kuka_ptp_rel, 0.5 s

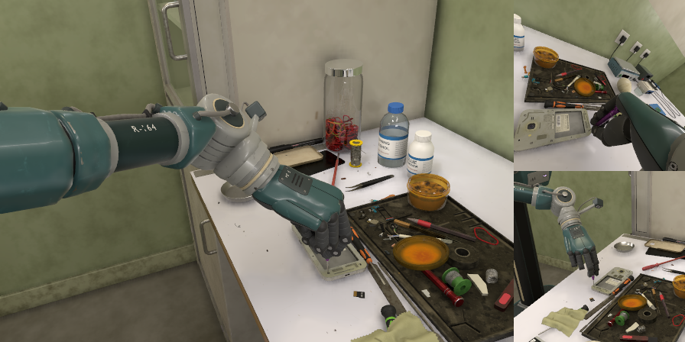R joints 96 61 -113 101 41 -64 98, 613 -333 58, 16 -1 -99, 78 -62 13, 0, tips 16 40 124, 25 53 126, 6 52 124, -10 41 61, -21 40 56. Torso joints 587. Camera 398 -757 447, 26 83 -49, 94 -33 -8

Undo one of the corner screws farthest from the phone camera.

PTP_REL {A1 -0.12, A2 -0.07, A3 0.14, A4 -0.17, A5 0.04, A6 0.03, A7 -0.10}
